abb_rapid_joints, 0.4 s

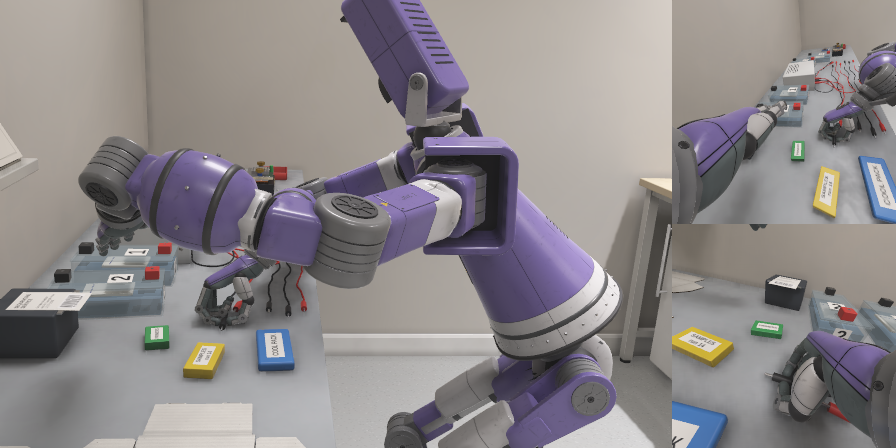R joints 98 16 -84 110 30 -72 96, 474 142 -4, -6 41 -91, 99 13 0, 2, tips 18 34 106, 19 58 108, 6 44 74, -10 40 66. L joints 121 67 -72 73 123 -85 -29, 526 334 171, -27 -27 -92, -70 71 0, 30, tips 56 -104 75, 27 -144 97, 4 -154 102, -17 -145 97. Torso joints 313. Base. Camera 174 1250 518, 9 -96 -27, -99 -10 4
T_ROB_R: MoveAbsJ [97.7,16.3,-84.0,110.4,29.7,-72.4,95.8], vmax, fine, tool0;
T_ROB_R: g_MoveTo 1.8;
T_ROB_R: Set_thumb [17.8,33.9,106.1];
T_ROB_R: Set_index [18.8,58.1,107.8];
T_ROB_R: Set_middle [5.8,43.5,73.7];
T_ROB_R: Set_ring [-9.9,40.3,66.0];
T_ROB_L: MoveAbsJ [120.6,66.9,-72.0,73.3,123.0,-85.1,-28.9], vmax, fine, tool0;
T_ROB_L: g_MoveTo 29.9;
T_ROB_L: Set_thumb [55.8,-103.7,74.7];
T_ROB_L: Set_index [27.0,-143.6,96.9];
T_ROB_L: Set_middle [4.3,-153.7,101.9];
T_ROB_L: Set_ring [-17.2,-144.6,97.5];
Set_torso [312.6];
Set_base [0.0,0.0,0.0];

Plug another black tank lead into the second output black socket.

T_ROB_R: MoveAbsJ [99.5,17.5,-81.2,113.2,32.7,-76.3,96.5], vmax, fine, tool0;
T_ROB_R: g_MoveTo 0.0;
T_ROB_R: Set_thumb [18.7,44.1,100.9];
T_ROB_R: Set_index [20.3,47.2,101.6];
T_ROB_R: Set_middle [5.8,43.5,70.7];
T_ROB_R: Set_ring [-9.9,40.3,63.1];
T_ROB_L: MoveAbsJ [119.9,61.4,-73.0,85.5,116.7,-72.6,-18.2], vmax, fine, tool0;
T_ROB_L: Set_index [26.8,-143.3,96.7];
T_ROB_L: Set_ring [-17.1,-144.4,98.2];
Set_base [0.0,-0.1,0.0];
